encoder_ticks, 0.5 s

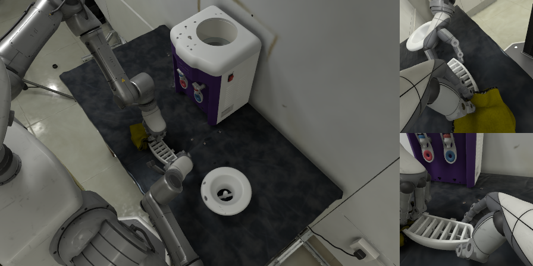R joints 8 33 -64 121 -17 -61 103, 442 -25 30, 11 56 -82, 98 -19 0, 39, tips 14 22 134, 24 77 136, 7 77 135, -12 71 131. L joints 92 43 -126 119 84 -17 -12, 458 103 55, -6 22 -97, 19 96 21, 1, tips 16 -37 135, 26 -53 135, 9 -54 137, -11 -51 131. Torso joints 759. Base. Camera 100 -424 1088, 41 32 -85, 64 -77 1
2141,2422,1318,3430,1856,1358,3220,39,14,22,134,24,77,136,7,77,135,-12,71,131,3090,2535,611,3406,3002,1853,1916,1,16,-37,135,26,-53,135,9,-54,137,-11,-51,131,759,0,0,2048

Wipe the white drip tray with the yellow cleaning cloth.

2142,2422,1318,3430,1857,1358,3220,24,14,40,130,24,66,134,7,72,134,-12,71,131,3092,2518,622,3383,3074,1850,1861,0,21,-75,117,19,-32,125,5,-41,130,-11,-51,132,758,0,0,2048
